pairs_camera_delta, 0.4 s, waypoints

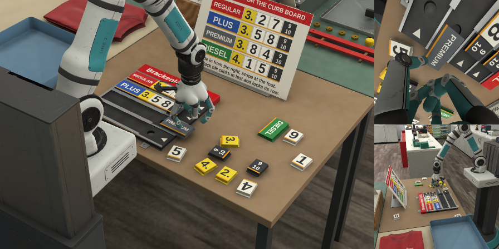R 12 -17 1945, 1 77 64, 83 -36 43, 61, tips 0 -43 147, -20 7 93, 22 29 146, -22 29 146, 13 4 121. Base. Camera 1280, 0 -78 -63

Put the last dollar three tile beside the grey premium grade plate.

position x=+34 y=+6 z=-12 rotation rx=+0.4 ry=+26.5 rz=+22.2 grip=+1 thumb thumb_x=+0 thumb_y=+0 thumb_z=+0 index index_x=+0 index_y=+0 index_z=+1 middle middle_x=+0 middle_y=+0 middle_z=+0 ring ring_x=+0 ring_y=+0 ring_z=+0 little little_x=+2 little_y=+0 little_z=-2
